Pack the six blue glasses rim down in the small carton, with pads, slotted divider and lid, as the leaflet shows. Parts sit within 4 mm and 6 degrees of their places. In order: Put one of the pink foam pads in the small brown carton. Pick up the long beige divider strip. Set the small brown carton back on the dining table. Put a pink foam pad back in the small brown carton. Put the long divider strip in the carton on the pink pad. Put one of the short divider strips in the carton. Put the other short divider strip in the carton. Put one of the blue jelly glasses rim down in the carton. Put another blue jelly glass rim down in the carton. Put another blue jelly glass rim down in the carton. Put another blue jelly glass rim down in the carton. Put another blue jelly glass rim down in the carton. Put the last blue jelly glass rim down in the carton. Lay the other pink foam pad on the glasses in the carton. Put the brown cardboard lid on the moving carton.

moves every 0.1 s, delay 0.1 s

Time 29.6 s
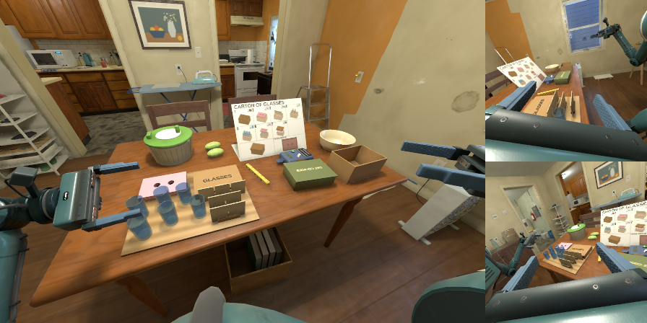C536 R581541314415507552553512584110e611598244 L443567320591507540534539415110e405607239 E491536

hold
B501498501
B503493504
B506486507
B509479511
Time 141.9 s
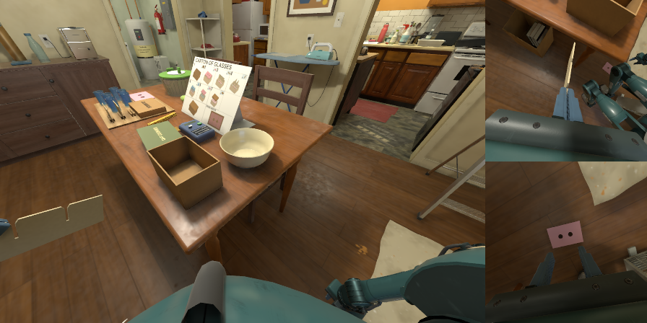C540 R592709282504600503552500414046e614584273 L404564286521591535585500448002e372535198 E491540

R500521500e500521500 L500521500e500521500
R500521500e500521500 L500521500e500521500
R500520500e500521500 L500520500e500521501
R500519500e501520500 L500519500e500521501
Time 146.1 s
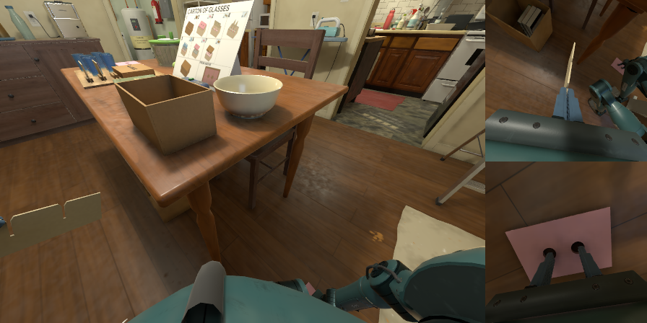C540 R583736281500600500553499415046e585607274 L404562286521591535585500448002e372535199 E491540

R500508499e491511481
R501506498e492509483
R502503497499500500500e495505490
Re498502497
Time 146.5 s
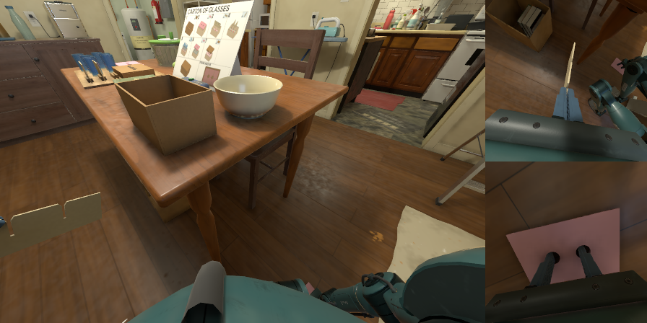C540 R583739282500600500552500415046e581611268 L404562286521591535585500448002e372535199 E491540

hold
hold
R499500500500500500478
hold
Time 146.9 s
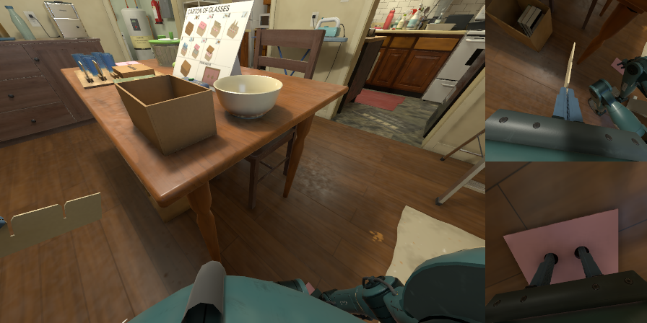C540 R583739281500600500552500415046e580611267 L404562286521591535585500448002e372535198 E491540

hold
hold
hold
hold
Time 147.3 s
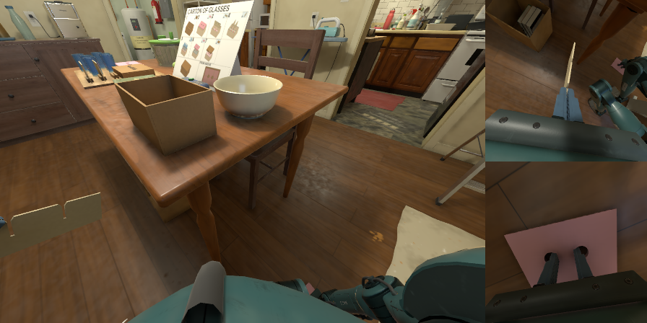C540 R583739281500600500552500415028e580611267 L404562286521591535585500448002e372535198 E491540

R500500500500500500495
hold
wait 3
R498497503501500500490
R499493502501500500490
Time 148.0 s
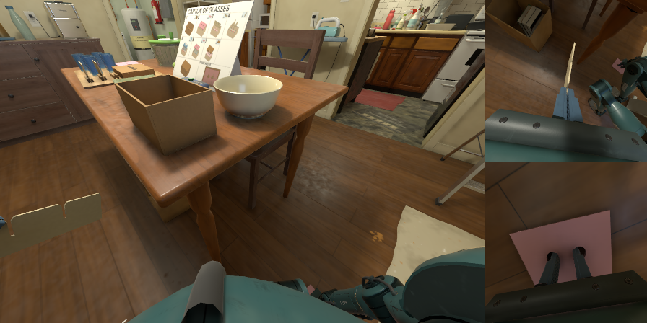C540 R583739281500600500552500415025e580611267 L404562286521591535585500448002e372535198 E491540

R502491498499500500500e515488517
R503490496e520489509
R502485499e528486503
R504478503e536481500
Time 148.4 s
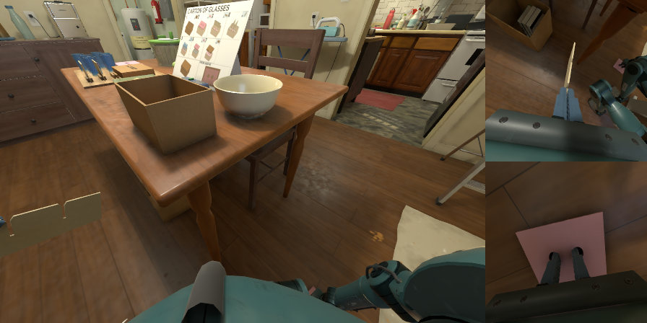C540 R583735281500600499553499415022e586607273 L404561286521591535585500448002e372535199 E491540

R510469509501500499506e542475501
R516462514502500498500e543468503
R519458516502500498500e540465504
R520458515502500498500e535464504
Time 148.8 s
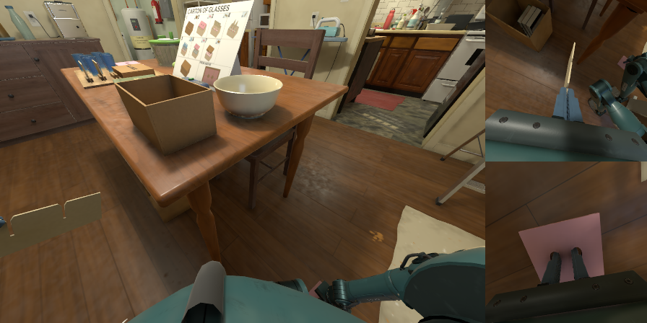C540 R588721285503600501552500415021e602596274 L404562286521591535585500448002e372535199 E491540

R515468510
R509483505
R503494501
R502498500
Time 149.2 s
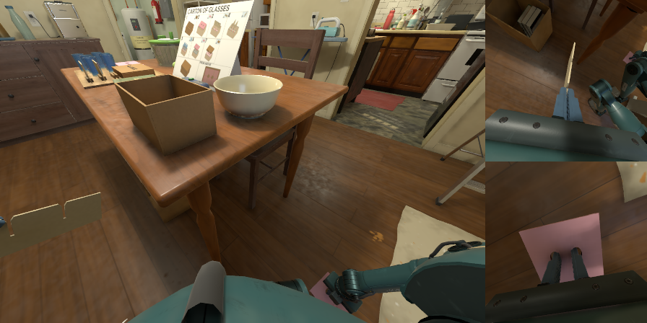C540 R593710289504600503552500415020e613585275 L404562286521591535585500448002e372535199 E491540

R501500500500500499500
hold
hold
hold
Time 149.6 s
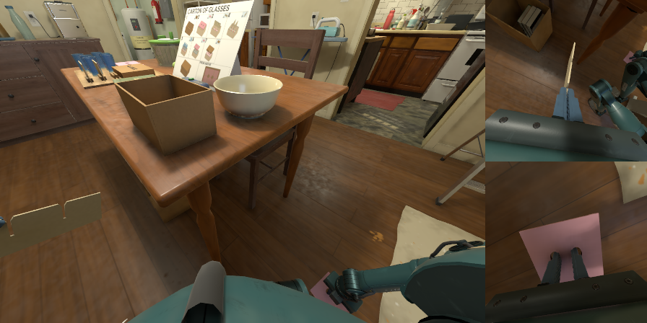C540 R594709289505600503552500415020e614585275 L404562286521591535585500448002e372535199 E491540

R500499499 L500499500
R500495500e500495500 L500496500e500496500
R500491500e500491500 L500491500e500491500
R500487500e499487500 L500487500e500486500
R500484500e499484500 L500484500e500483500
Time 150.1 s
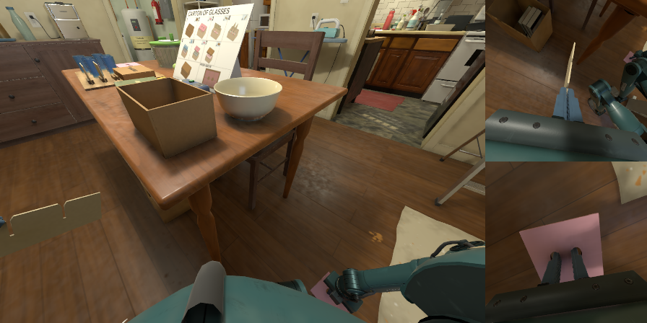C540 R594709289505600503552500415020e614585274 L404561286521591535585500448002e372536199 E491540

R500480500e500480500 L500480500e500479500
R500477500e502477500 L500477500e500479501
R500474500e503475500 L500474500e499480502
R500474500e503475499 L500474500e499479502
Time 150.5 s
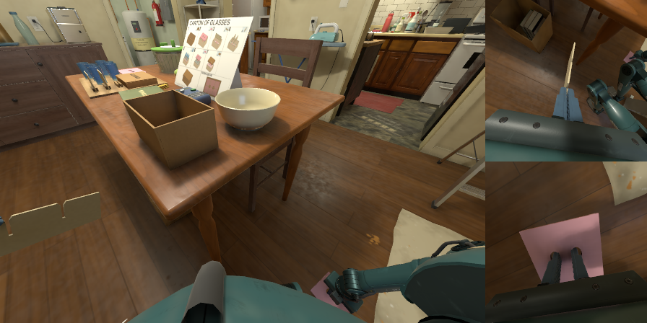C540 R594708289505600503552500415020e614585274 L404561286521591535585500448002e372536199 E491540

R500477500e501478500 L500477500e500478500
R500480500e500480500 L500480500e500479500
R499481500e499481500 L500481500e500480500
R500481500e499480500 L500480500e500479500
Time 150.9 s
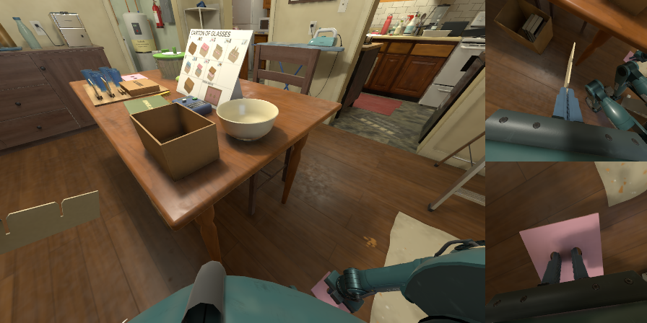C540 R594708289505600503552500415020e615584274 L404560286521591535585500448002e372536199 E491540

R500479500e500479500 L500479500e500479500
R500479500e500479500 L500480500e500479500
R500479500e500479500 L500479500e500479500
R500480500e500479500 L500479500e500479500
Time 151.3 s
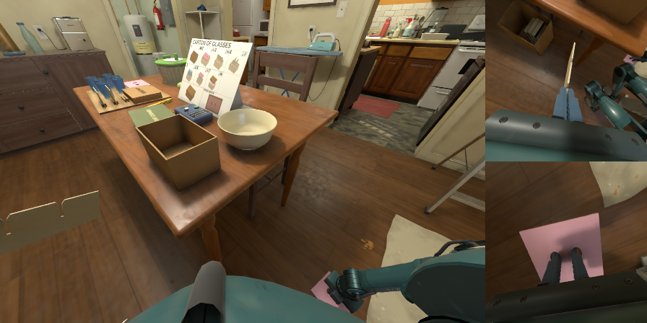C540 R594708289505600503552500415020e615584274 L404560286521591535585500448002e372537199 E491540

R500480500e500480500 L500480500e500479500
R500480500e500480500 L500481500e500480500
R500479500e500479500 L500479500e500480500
R500479500e500479500 L500479500e500479500
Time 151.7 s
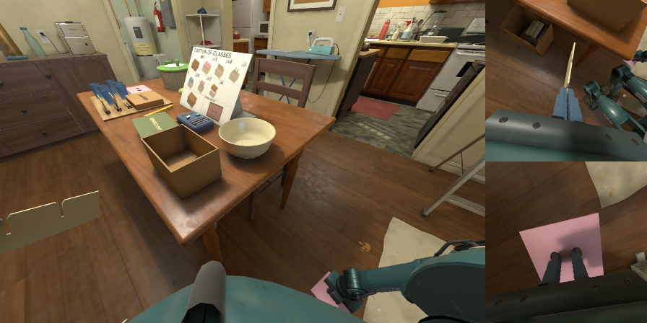C540 R594708289505600503552500415020e615584274 L404560286521591535585500448002e372537199 E491540

R500480500e499480500 L500480500e500479500
R500479500e500479500 L500479500e500478500
R500478500e501478500 L500478500e500478500
R500479500e500479500 L500479500e500480500
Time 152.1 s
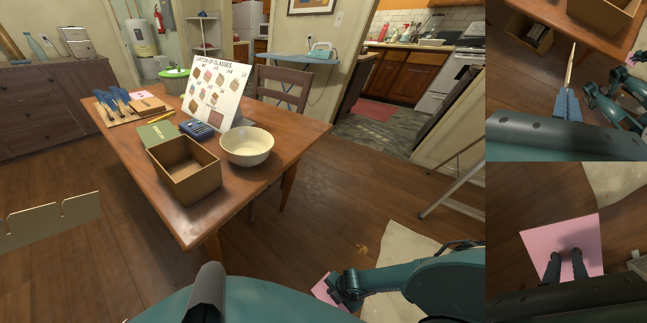C540 R594708289505600503552500415020e615584274 L404560286521591535585500448002e372537199 E491540

R500480500e499479500 L500479500e500479500
R500478500e500478500 L500478500e500478500
R500478500e500478500 L500479500e500478500
R500479500e500478500 L500479500e500478500
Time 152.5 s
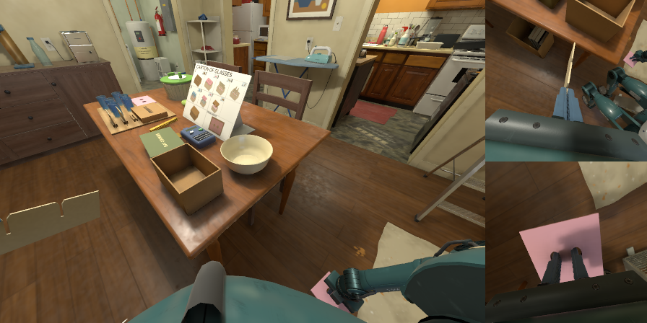C540 R594708289505600503552500415020e615585274 L404560286521591535585500448002e372537199 E491540

R499479500e500479500 L500479500e500478500
R500480500e500479500 L500479500e500479500
R500479500e500479500 L500479500e500479500
R500479500e500479500 L500479500e500479500
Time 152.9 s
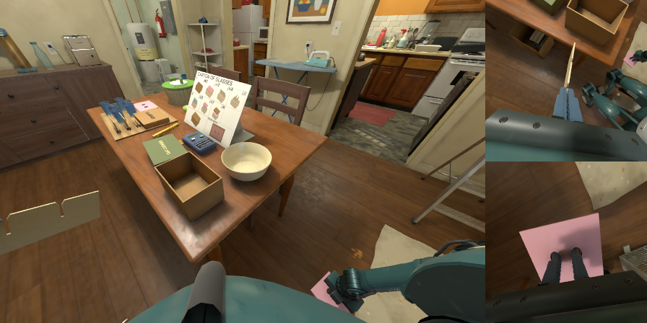C540 R594708289505600503552500415020e615585274 L404560286521591535585500448002e372537199 E491540

R500480500e500479500 L500480500e500479500
R500483500e498482501 L500483500e501479499
R500487500e496485501 L500487500e501480497
R500491500e497489500 L500491500e501486498
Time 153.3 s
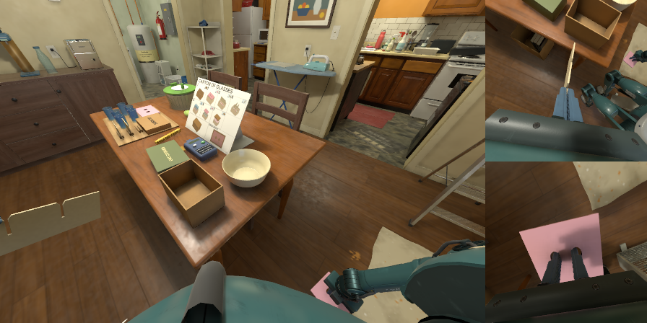C540 R593709289505600503552500415020e614585274 L404561286521591535585500448002e372536199 E491540

R500495499e499494500 L500495500e500494500
R500498500
hold
hold
hold
